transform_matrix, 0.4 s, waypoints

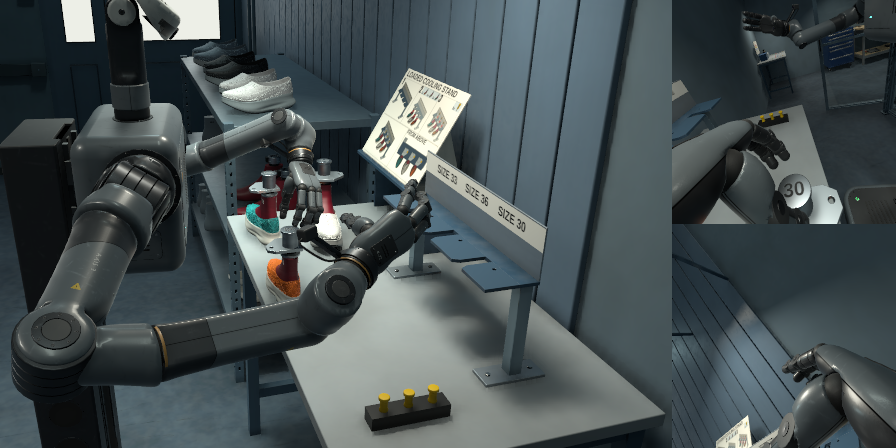R 443 -246 449, 12 99 4, 91 -13 40, 96, tips 17 -13 122, 29 106 124, 6 107 125, -18 107 121. L 359 262 231, -30 -21 -93, -38 92 -8, 61, tips 17 -8 124, 27 -86 125, 6 -86 125, -16 -87 121. Base. Camera 189 -1221 834, 17 91 -38, 98 -18 2
right matrix: -0.399 0.909 0.120 0.443 0.011 -0.126 0.992 -0.246 0.917 0.397 0.040 0.449; gripper: 0.096; thumb: 0.017 -0.013 0.122; index: 0.029 0.106 0.124; middle: 0.006 0.107 0.125; ring: -0.018 0.107 0.121
left matrix: -0.875 -0.377 -0.304 0.359 -0.325 0.922 -0.209 0.262 0.359 -0.084 -0.929 0.231; gripper: 0.061; thumb: 0.017 -0.008 0.124; index: 0.027 -0.086 0.125; middle: 0.006 -0.086 0.125; ring: -0.016 -0.087 0.121
base: 0.000 0.000 0.000

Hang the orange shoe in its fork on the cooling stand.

right matrix: -0.398 0.910 0.121 0.444 0.012 -0.127 0.992 -0.246 0.917 0.396 0.040 0.449
left matrix: -0.873 -0.378 -0.308 0.357 -0.324 0.922 -0.212 0.259 0.364 -0.085 -0.927 0.229; gripper: 0.062; middle: 0.006 -0.087 0.125; ring: -0.017 -0.086 0.121
